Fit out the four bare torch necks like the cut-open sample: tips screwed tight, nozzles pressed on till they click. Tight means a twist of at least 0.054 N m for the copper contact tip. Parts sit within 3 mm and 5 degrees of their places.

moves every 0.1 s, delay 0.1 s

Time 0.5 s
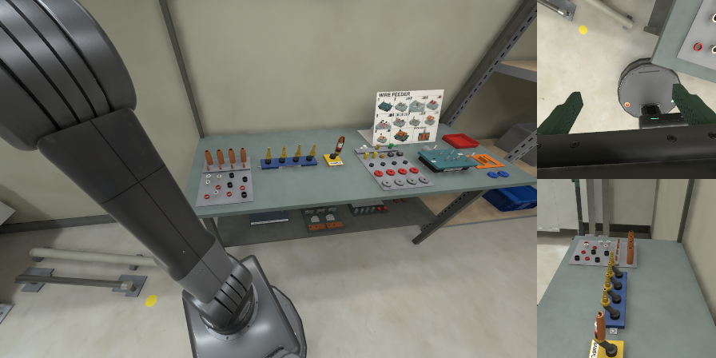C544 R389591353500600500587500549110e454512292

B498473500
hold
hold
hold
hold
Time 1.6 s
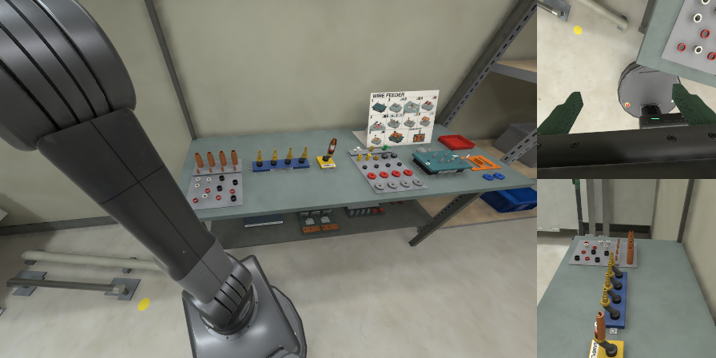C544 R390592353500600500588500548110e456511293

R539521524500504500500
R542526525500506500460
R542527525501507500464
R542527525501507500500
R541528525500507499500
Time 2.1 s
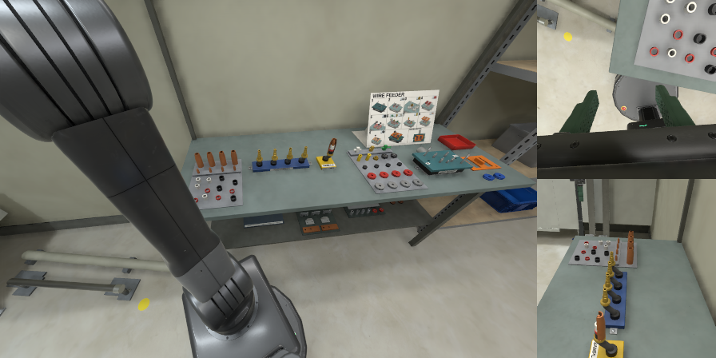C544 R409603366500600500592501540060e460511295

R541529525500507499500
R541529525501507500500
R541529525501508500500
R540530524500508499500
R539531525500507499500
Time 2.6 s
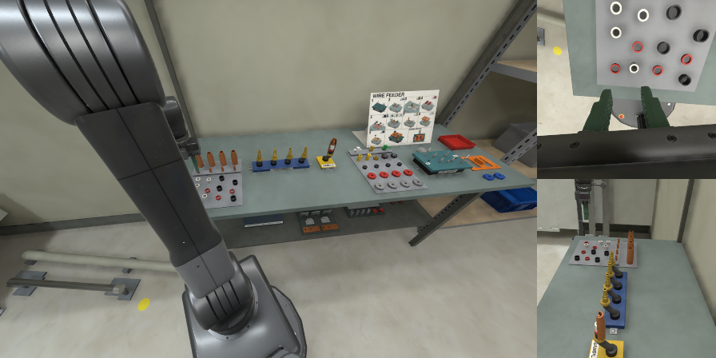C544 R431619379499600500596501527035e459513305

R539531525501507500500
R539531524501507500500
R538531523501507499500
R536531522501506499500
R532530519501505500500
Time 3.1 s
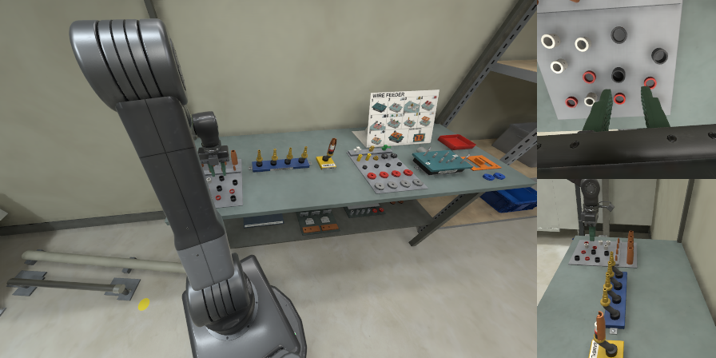C544 R452635392500600500599500515035e460518321

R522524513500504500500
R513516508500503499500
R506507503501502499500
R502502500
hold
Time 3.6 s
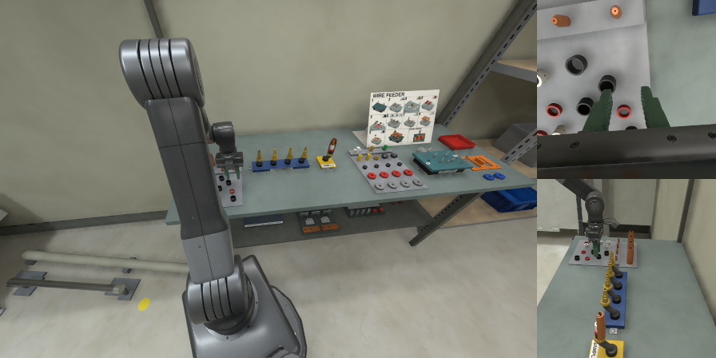C545 R462647399500600500600500508035e462523332

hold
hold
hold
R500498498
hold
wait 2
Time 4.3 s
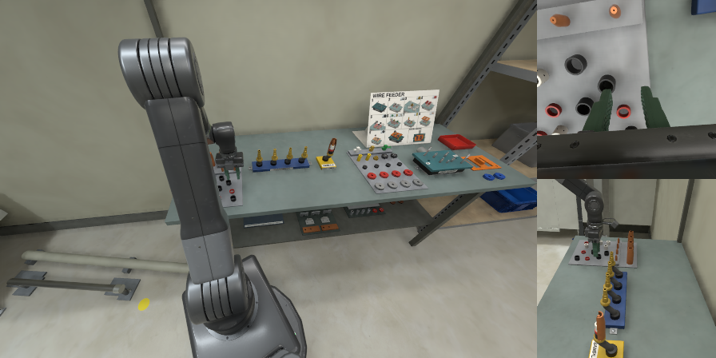C544 R462646399500600500600500508035e462523332

R486501499
R475503500
R480511500
R493518499
R500518498
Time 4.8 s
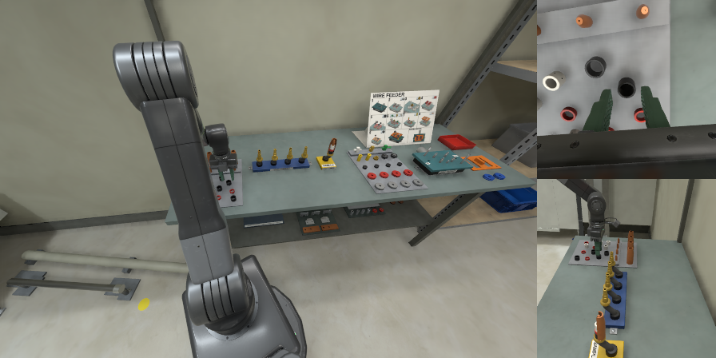C544 R455650399500600500600500508035e458524334

R501513499
R501507499
hold
hold
R500499499500500500465
hold
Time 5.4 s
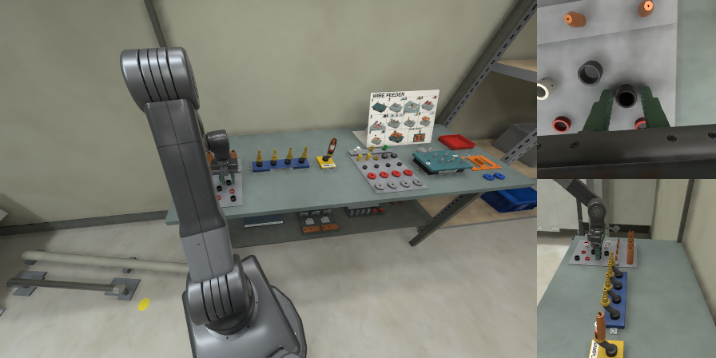C544 R455655399500600500600500508035e457527337

hold
hold
hold
hold
R500497499
R500486499
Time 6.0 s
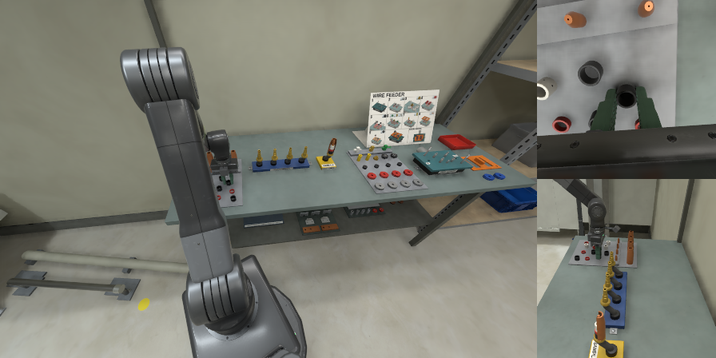C544 R455655399500600500600500508023e457527337

R501473499
R507460501500502500500
R516454505500503500500
R527456508500504500500
R537462511500504500500
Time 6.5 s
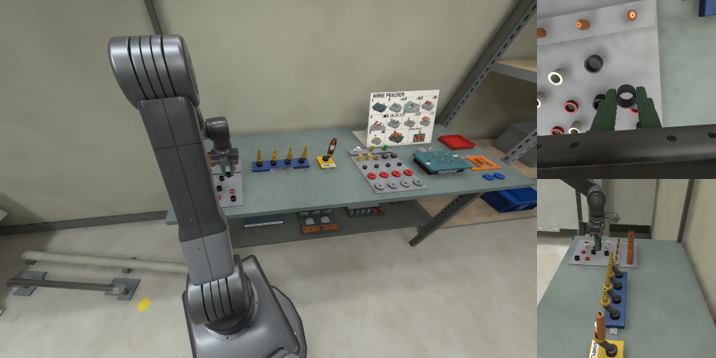C544 R458639400500600500600500505023e461521329

R544470514500506500500
R547475515500507500500
R549480515500508499500
R551484516500508499500
R551487516500508500500
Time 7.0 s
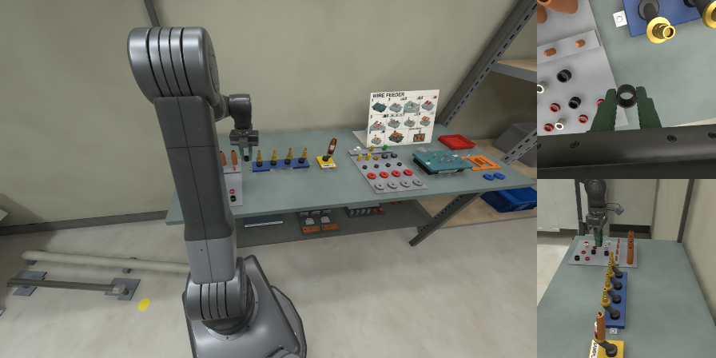C544 R481624408500600500600500494023e471520327

R551489516500508500500
R552491516500508499500
R552493517500508499500
R552495516500508499500
R552496516500508500500
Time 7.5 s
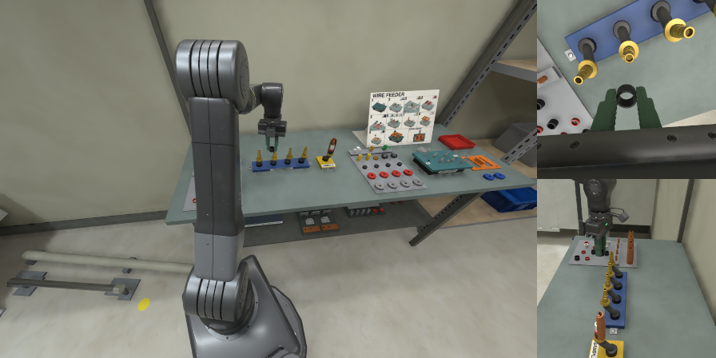C544 R509619417500600500598500479023e482525336

R552497516501508500500
R552499516501507499500
R549502515500506499500
R544505513500505500500
R532506509501504500500
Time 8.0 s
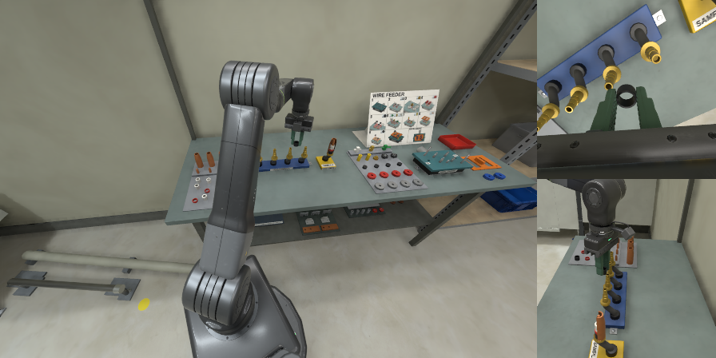C545 R536618426500600499594500466023e495535347

R520506505501504499500
R508503502
R502501500
hold
hold
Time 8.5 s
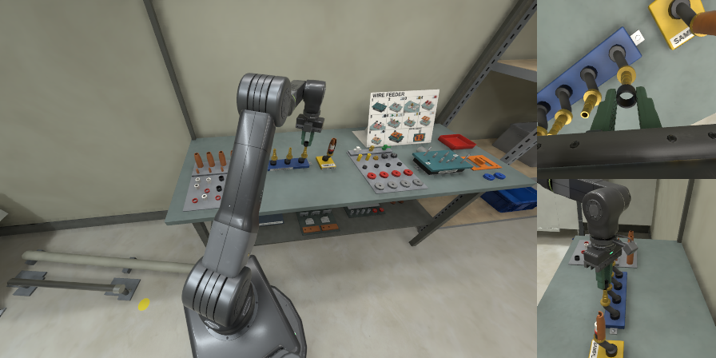C545 R546621429500600500592500461023e500540352

R500502500
R501504501
R501506500
R500508499
R500511499
R500514499
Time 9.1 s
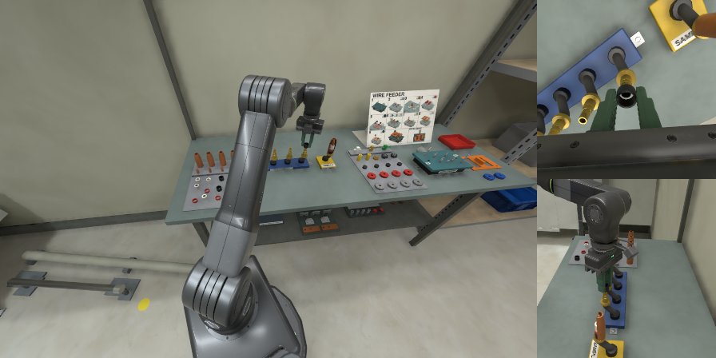C545 R547624430500600500592500461023e501541353

R500515498
R499514498
R499513499
R499512499
R500511499
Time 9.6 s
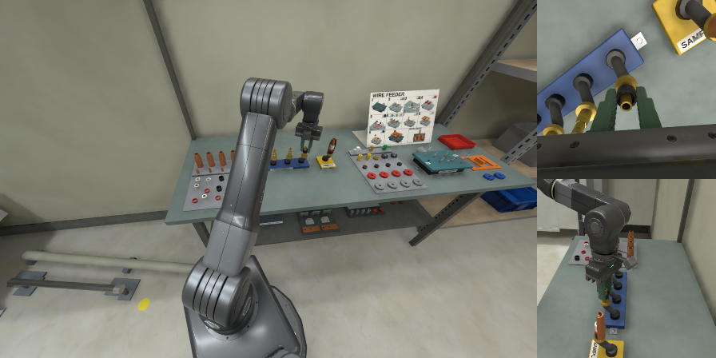C545 R547631430500600500592500461023e501543354

R500507499
R500503499
hold
hold
R500500499500500500515
R500500499500500500511
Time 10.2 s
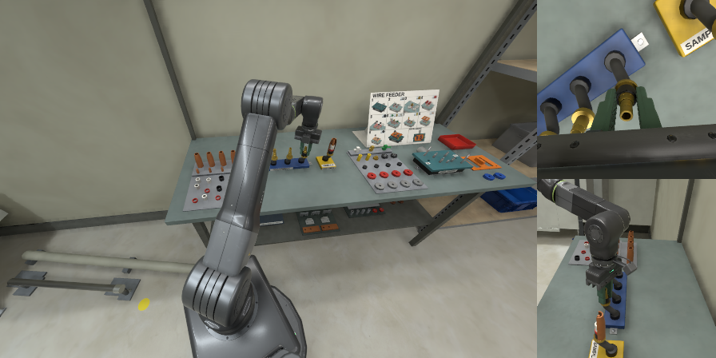C545 R547635430500600500592500461023e502544355

hold
hold
R499491499
R499479499
R500468499
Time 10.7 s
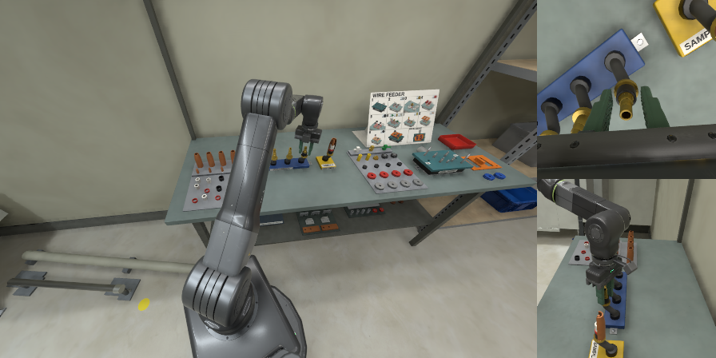C545 R547633430500600500592500461034e502544355

R500462498
R493467494500499500500
R482478487500497500500
R470491479500496500500
R460500473500496500500
